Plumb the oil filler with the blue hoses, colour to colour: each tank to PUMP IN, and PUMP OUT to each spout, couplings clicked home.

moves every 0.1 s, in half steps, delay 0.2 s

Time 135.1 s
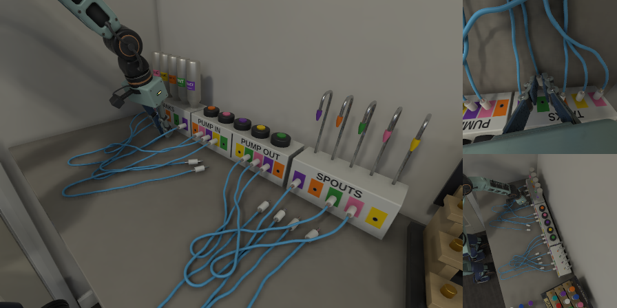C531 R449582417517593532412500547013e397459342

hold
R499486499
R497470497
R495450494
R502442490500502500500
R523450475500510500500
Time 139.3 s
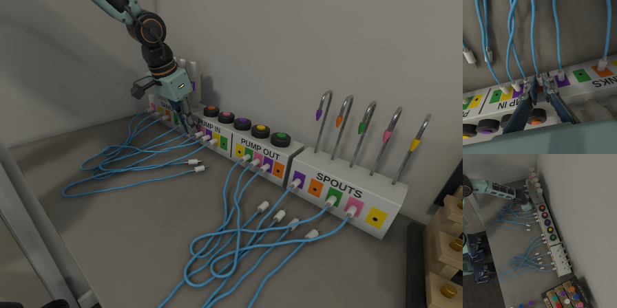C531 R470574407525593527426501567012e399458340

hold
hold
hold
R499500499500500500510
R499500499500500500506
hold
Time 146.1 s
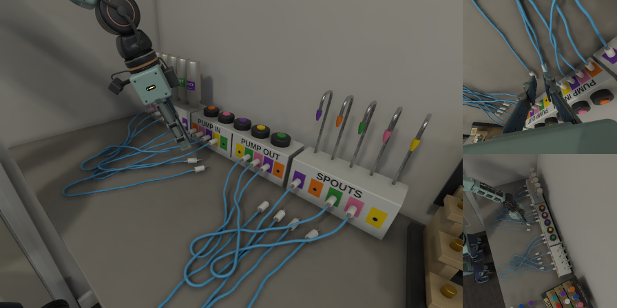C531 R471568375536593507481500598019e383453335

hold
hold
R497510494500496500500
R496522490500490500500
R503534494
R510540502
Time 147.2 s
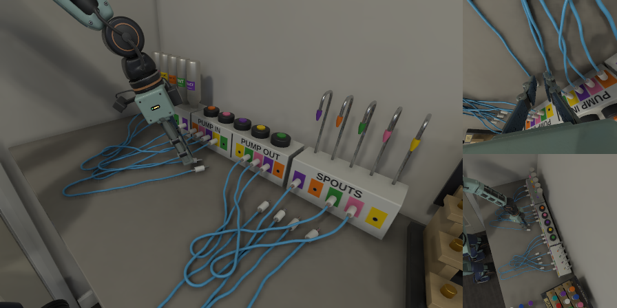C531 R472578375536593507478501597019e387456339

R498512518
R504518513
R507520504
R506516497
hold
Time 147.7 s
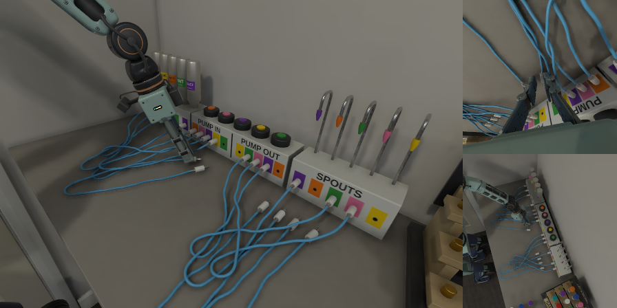C531 R472580381536593508478501597018e387459343

R506512497497500500500
R504510496
hold
hold
R503500494
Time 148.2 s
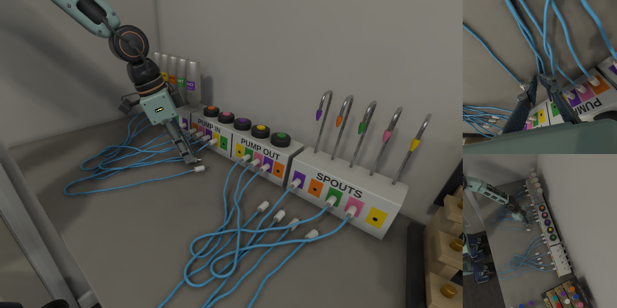C531 R472581381536593508478500597017e388459343

R503492494
R503486497
R501484501
hold
R501496501
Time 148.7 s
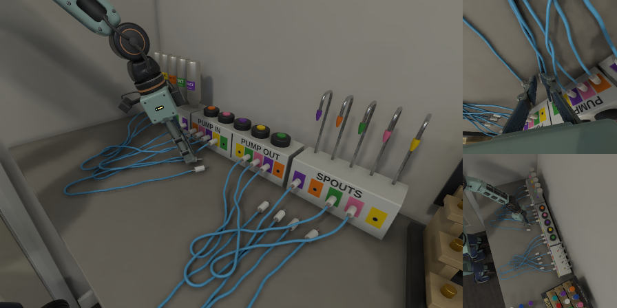C531 R473580380536593507478501597017e388459343

hold
hold
hold
hold
hold
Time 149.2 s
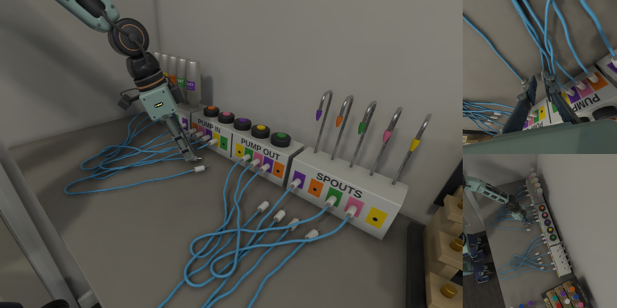C531 R472578381536593507478501597019e387458342

hold
hold
hold
hold
R501496501500502500503
R500494506500504500500
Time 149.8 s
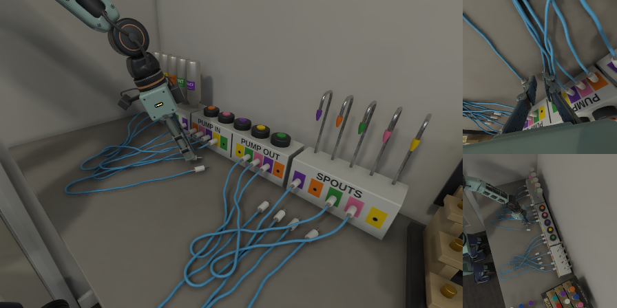C531 R472578381536593507478501597019e387458342

R497496511500508500500
R494498517500512500500
R495500518500510500500
R495502515501508499500
R497504508
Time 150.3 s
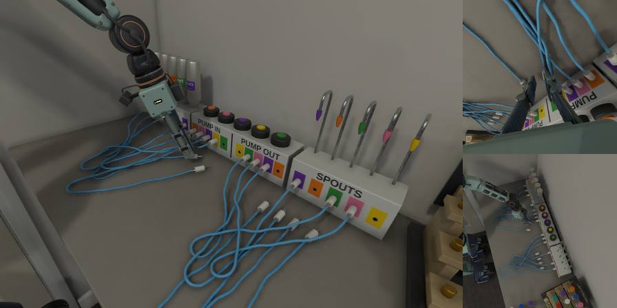C531 R472577383536593505483501599021e385460344

R498506504500502500500
R503512500
R503516500
R503520500
R501520499
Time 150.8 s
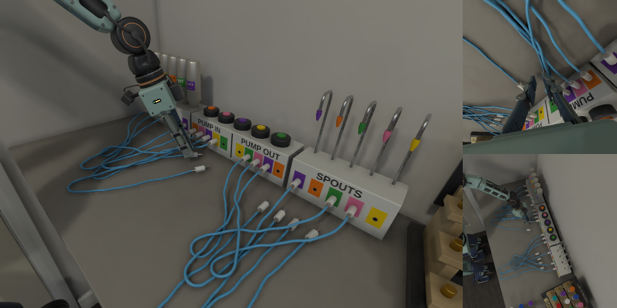C531 R472578385537593504487501599021e384463347

hold
R501508499
hold
hold
hold
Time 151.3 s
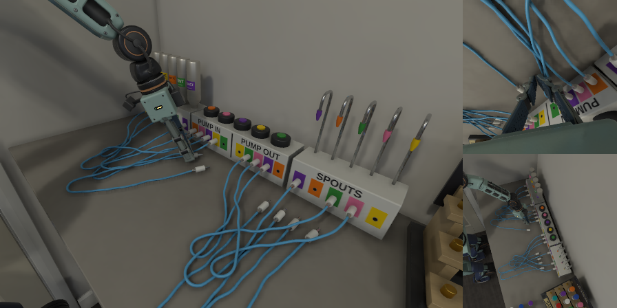C531 R472582384537593504487501599018e385464348

R503498489
R503492477
R502478473
R498464480500498500500
R495456491500492500500
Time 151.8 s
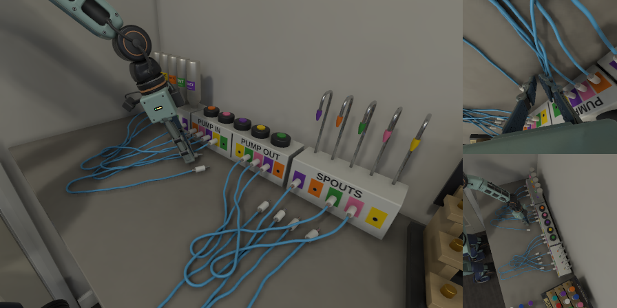C531 R472581382537593504487501599020e385462347

R490456501500486500500
R490462512500478500500
R491474517500476500500
R497486511500484500500
hold
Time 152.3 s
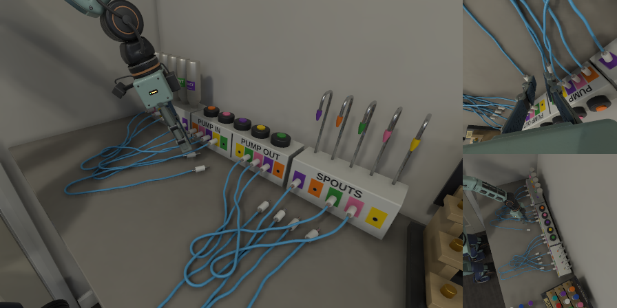C531 R470570381536593508477501597022e384455337

hold
hold
R515502516500490500479
R529504531500480500500
R530508529500478500500e535508511
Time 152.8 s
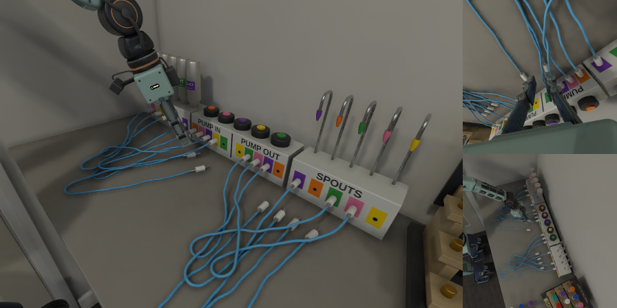C531 R470569382535593511469501595021e385453335

R521508522500482500500
R512512513501488499500
R505518506503492500500
R500518503
R499514501500500500500
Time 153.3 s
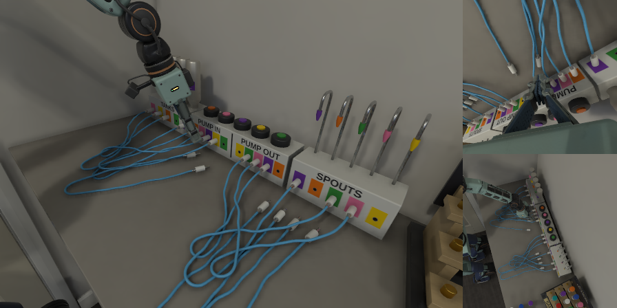C531 R476571388534593516455501589000e393455338

R496516504
R491516505500504500500
R487518504500510500500
R480518502500512500500
R470514503500514500500
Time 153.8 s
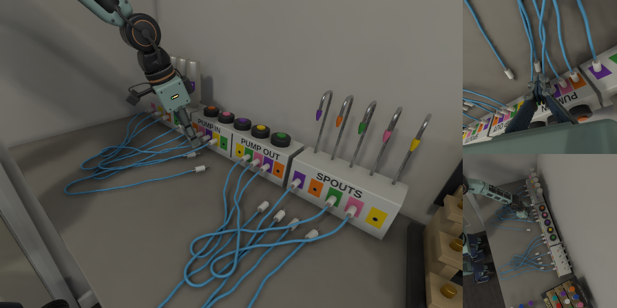C531 R476576389533593516455501590000e394457340

R463510505500512503500
R472510502505506506500
R489506497513502507510
R499504490518500510500
R503502486524498513519
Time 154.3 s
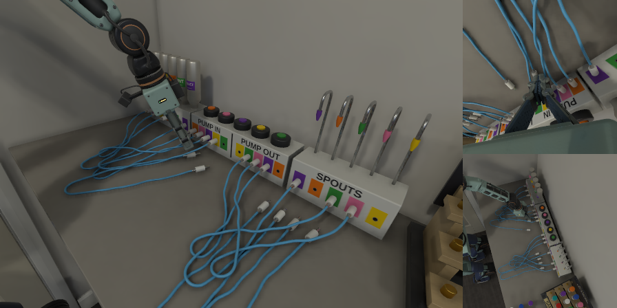C531 R471577390535592515465498594000e389458341

R505502485527498513500
R503502486524498511500
R503502492514500506500e544488459
R500500497506500503500e513498488
hold
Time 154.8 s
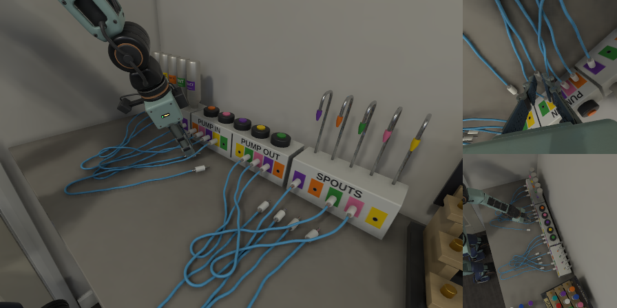C531 R471578386526590535466474590018e407450326

hold
R497508500493500498500
R493514501487500495500
R491516505479500492500
R494516505472500491500
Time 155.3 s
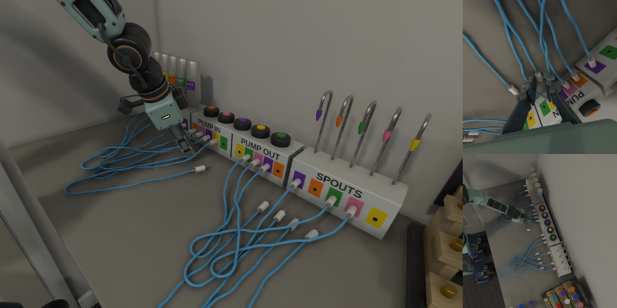C531 R471579386526590535466475591019e407450325

R495514510471498489500
R500512508473500489500
R504506504485500492500
R503504503494500497500
R503502500
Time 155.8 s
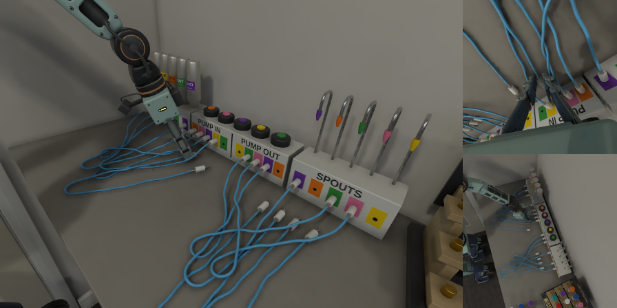C531 R470582387534593513464500593018e391459342

hold
hold
R514502506
R525502509
R522500509
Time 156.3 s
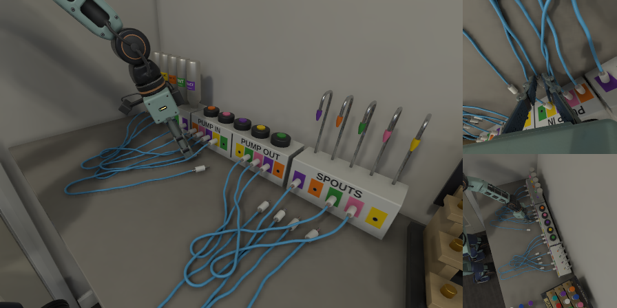C531 R471582387535593513464500593018e389460344

R513498505501500499481
R506498503
hold
hold
hold
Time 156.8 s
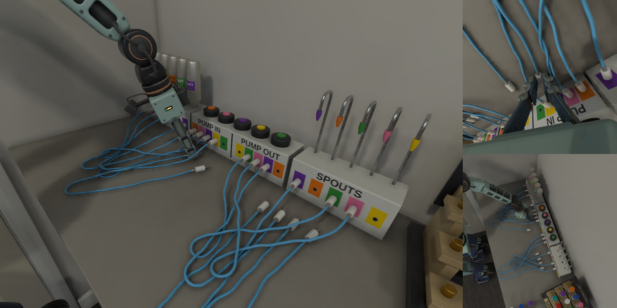C531 R473582389534593513464501593013e391461345

hold
hold
hold
R506478500
R503458500
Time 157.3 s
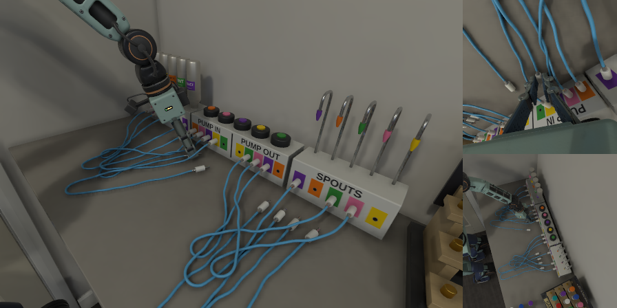C531 R473582389534593513464501593012e391461345

R501434501
R498422507500498497500
R476438533500486500500
R447466564500472500500
R430482577500464500500
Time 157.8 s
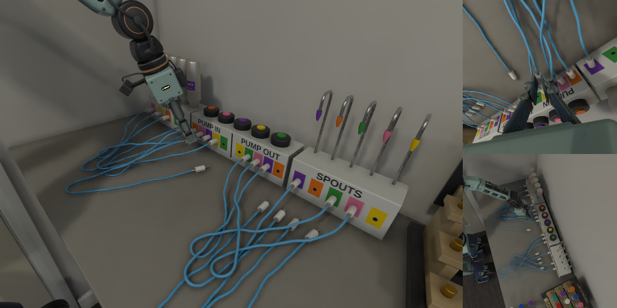C531 R472569390534593513462501592012e387457340

R427496580500462500500e484500501
R427502580501462501500e490506507
R431506576501464501500
R449514559501472501500
R472526537501484501500
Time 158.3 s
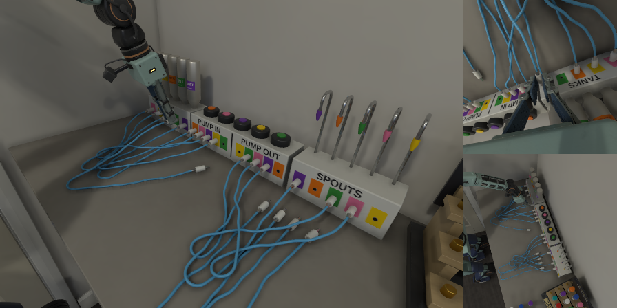C531 R454567411528593523433501575012e383456339

R490534521501492501500
R500532508
R503520503
hold
hold
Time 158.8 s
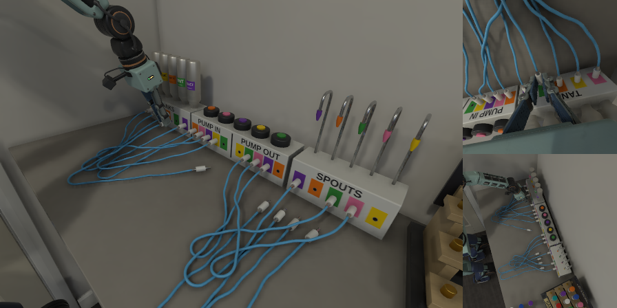C531 R449574419524593526426501567012e385460343

R501500499
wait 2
R501500501
R506498503
R512498510
R516500517
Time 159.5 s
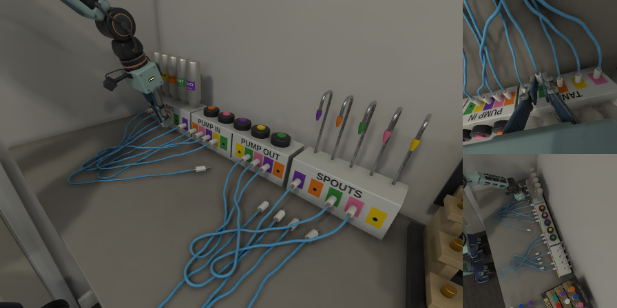C531 R449574419524593526426500567012e385460344

R514502517
R511500512
R508498509
R508500509
R507498507
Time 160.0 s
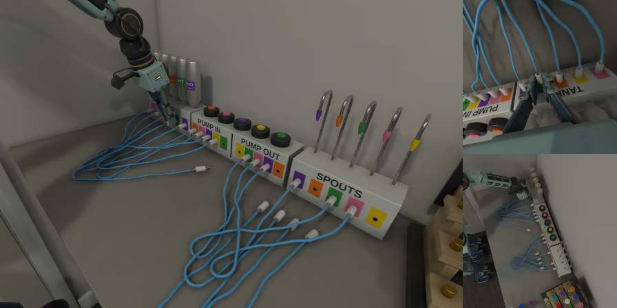C531 R452574422524594526426500567012e387462347

hold
hold
R503500503
R501500499
hold
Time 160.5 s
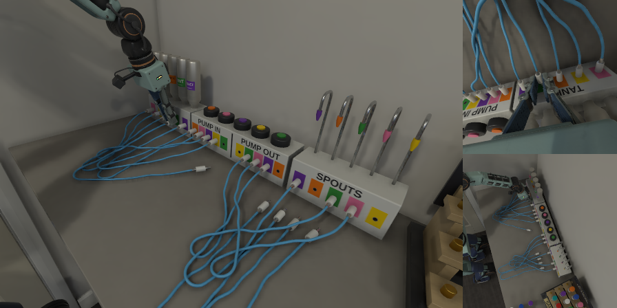C531 R452574423524594526426501567012e388463347

R501498499
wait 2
R500498500500502500510
R500498500500502500506
hold
R499502499
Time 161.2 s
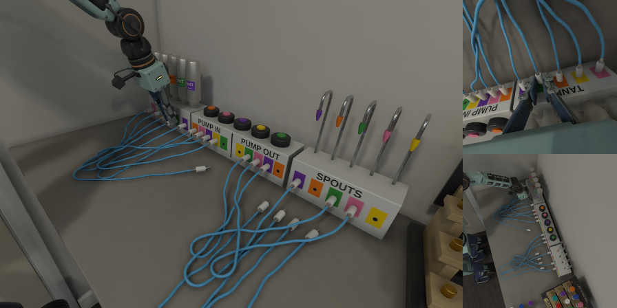C531 R453574422524593526426500567016e388462347

hold
hold
hold
R496500498
R492500494500500497500
R490500493
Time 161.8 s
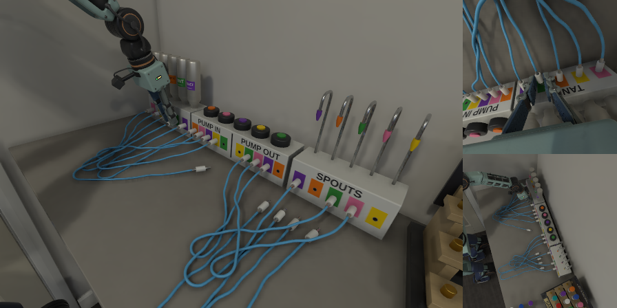C531 R452574422524593526426500567019e387462347

R493500493
hold
hold
R500500500500498500481
hold
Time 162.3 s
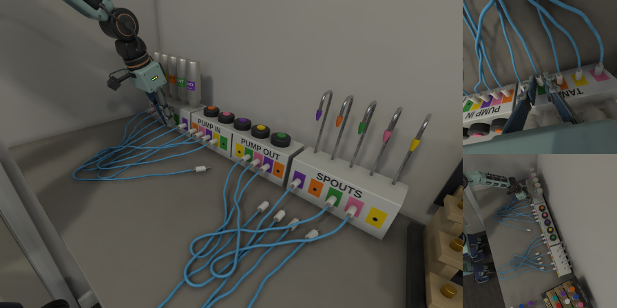C531 R451574421525593526426501567019e386461346

hold
hold
hold
hold
hold
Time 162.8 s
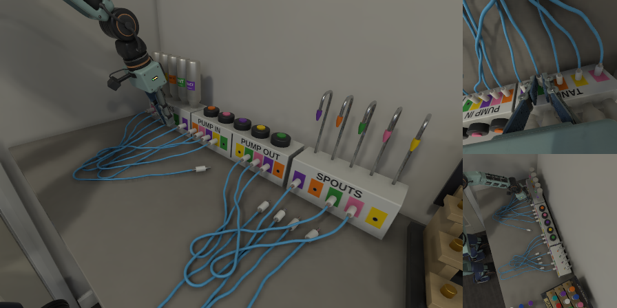C531 R451574421525593526425501567013e386461345

hold
R510498513501500499500
R519496523503500497500
R526494530506500497500
R526494530509500495500
R529492533
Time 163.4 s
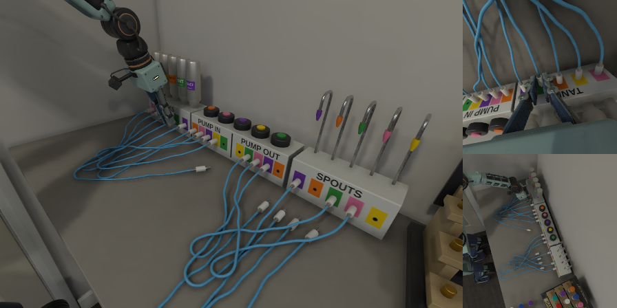C531 R452574422525593526426502567012e387462347

R530492538510500490500
hold
R527492532
R510496513507498496500
R497500497503500500500
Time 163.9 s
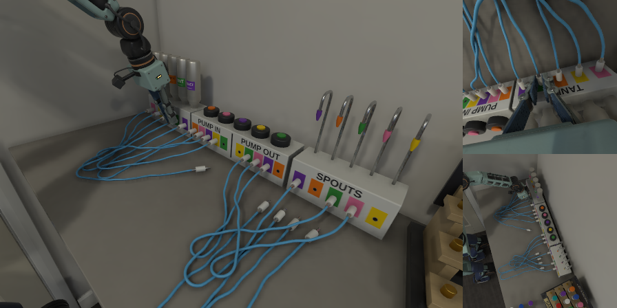C531 R453574423525593525426502567012e387464348

R495500494
hold
hold
R500500500500500500500
hold
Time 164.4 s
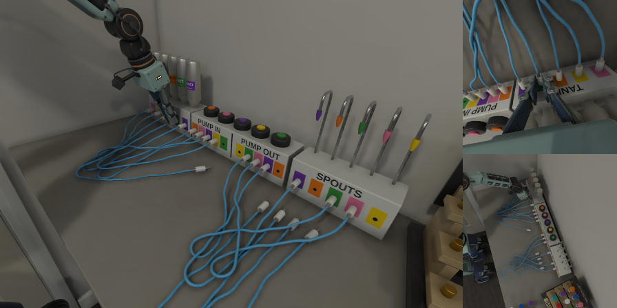C531 R453574423525593527426501567012e387462347

hold
hold
R499500499500500500510
R499500499500500500506
hold
hold
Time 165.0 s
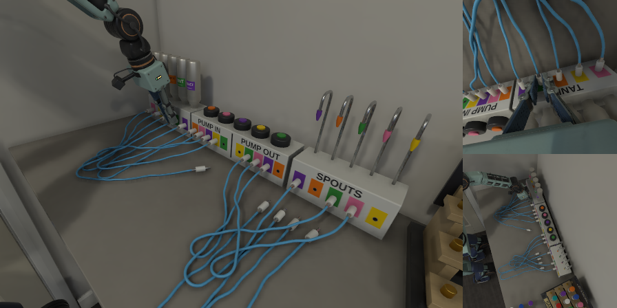C531 R453574423525593527426501567013e387462347

hold
hold
R495482494499500501500
R492466486
R502462465500504500500
R519470441500510500500
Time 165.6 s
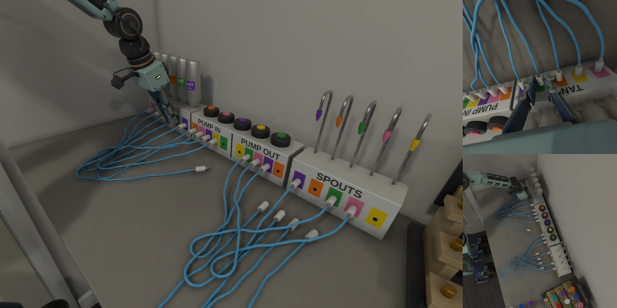C531 R452572422525593527426501567019e387461346

R535484420500516500500
R545498405500520500500
R548508402499520499500
R547508404499520499500
R547506404500520500500
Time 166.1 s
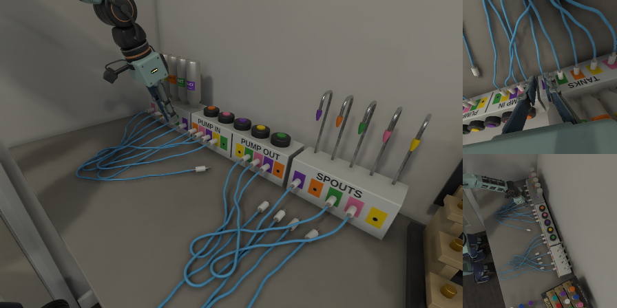C531 R458566405528593524433500574019e387453335

R548506405499520501500
R548506405497520500500e510490482
R541506415499518499500
R529506437499514499500
R522504457499510499500
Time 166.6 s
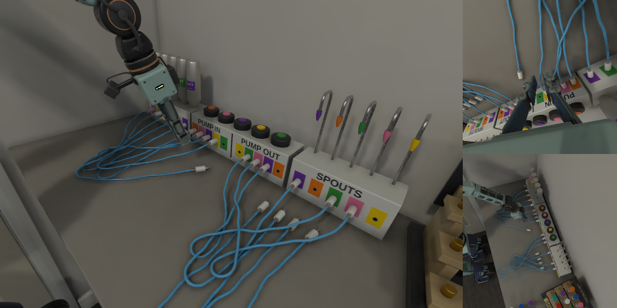C531 R470568379532593519448501585019e391448327

R512502481
hold
hold
hold
R500502503500510500500
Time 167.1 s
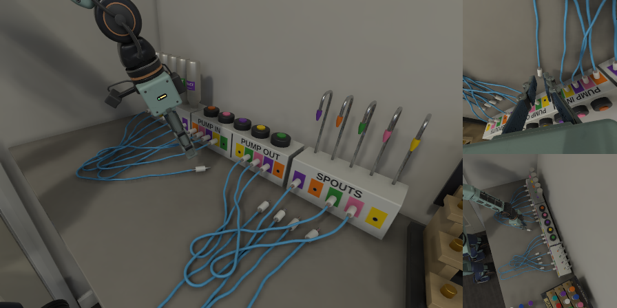C531 R475569369534593516455501589019e393447324

R501508504500518500500
R504522507499522501500
R510534507499522501500
R515544508500514500500
R515546505
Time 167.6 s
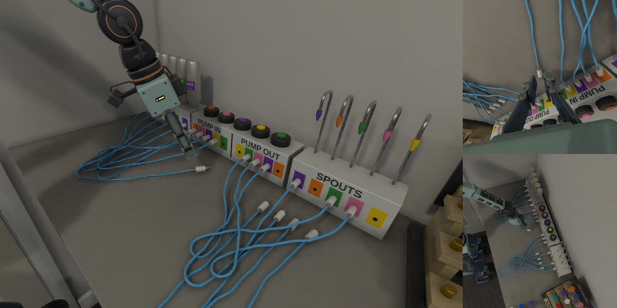C531 R475571370535593512465501594019e391450330

R514540503
R510526505
R504514502
hold
hold
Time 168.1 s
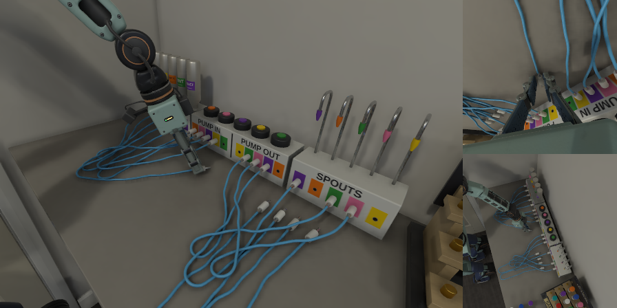C531 R479582371536593509471502596019e396456338

hold
R500500500500500500481
hold
hold
hold
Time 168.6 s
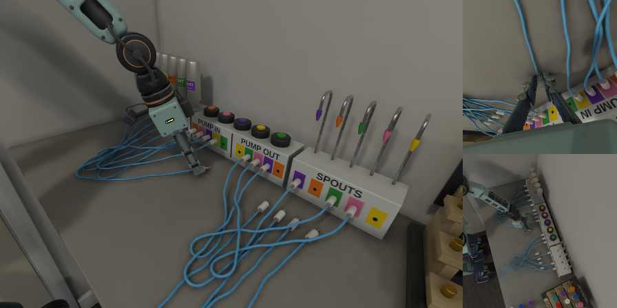C531 R479582371536593510470501596017e396456338

hold
hold
hold
hold
R500482500
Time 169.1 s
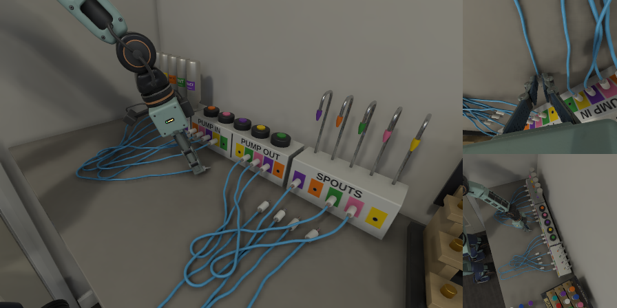C531 R479582371536593510470501596013e396456338

R500462500
R499442501500496500500
R501438504500490500500
R511452514500480500500
R519476523500470500500
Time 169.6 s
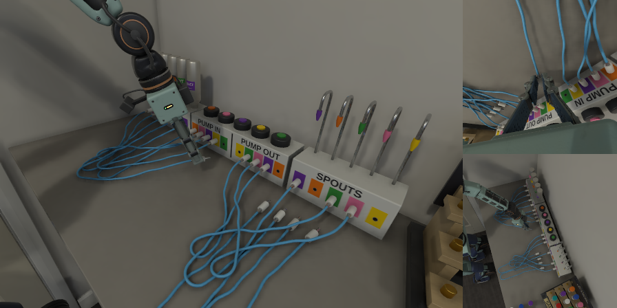C531 R479573371535593511468501595012e393453335

R523492528500466500500
R520496527501464501500
R519498526501464501500
R519500526501466501500
R519510526501468499500
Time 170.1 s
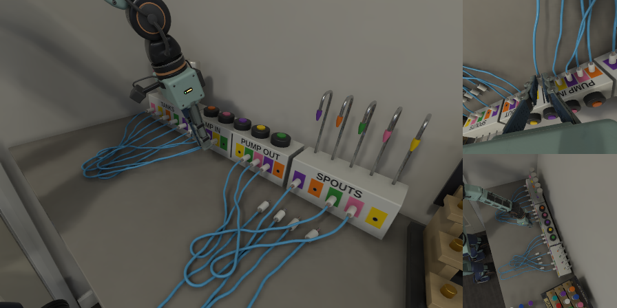C531 R484568377530593520442501582012e401450328

R519518523501474499500
R512526516500486500500e527516513
R505526509e515514516
R503518503e508508509
Re504502502
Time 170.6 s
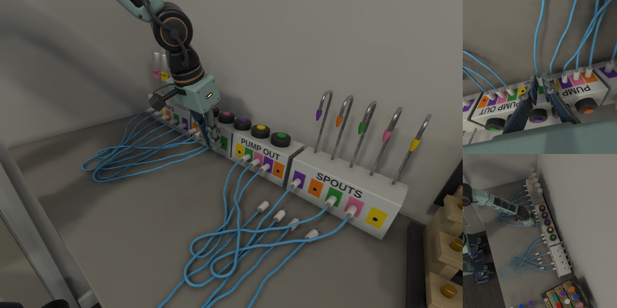C531 R488572383525593526426501567012e411453328

hold
hold
R501500501500498500500
R504500504
R507502507
R510502510
